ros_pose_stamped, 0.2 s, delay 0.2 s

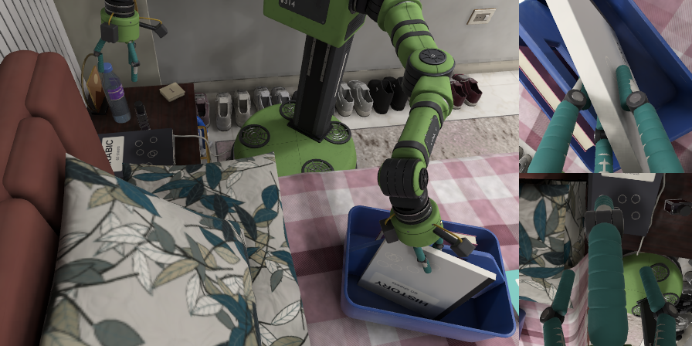R 584 -241 379, 24 -1 -97, -13 -99 -2, 85. L 561 588 313, -8 52 -85, 99 16 1, 24. Camera 1043 480 1016, -51 -32 -80, -58 81 5
right_pose: {position: {x: 0.5836, y: -0.2409, z: 0.3793}, orientation: {x: -0.990, y: 0.064, z: -0.123, w: 0.004}}
right_gripper: {position: 0.0850}
left_pose: {position: {x: 0.5607, y: 0.5884, z: 0.3125}, orientation: {x: -0.621, y: -0.734, z: -0.182, w: 0.207}}
left_gripper: {position: 0.0244}

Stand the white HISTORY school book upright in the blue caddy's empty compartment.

right_pose: {position: {x: 0.5832, y: -0.2412, z: 0.3795}, orientation: {x: -0.990, y: 0.064, z: -0.123, w: 0.004}}
left_pose: {position: {x: 0.5585, y: 0.5882, z: 0.3132}, orientation: {x: -0.621, y: -0.734, z: -0.182, w: 0.207}}
left_gripper: {position: 0.0354}
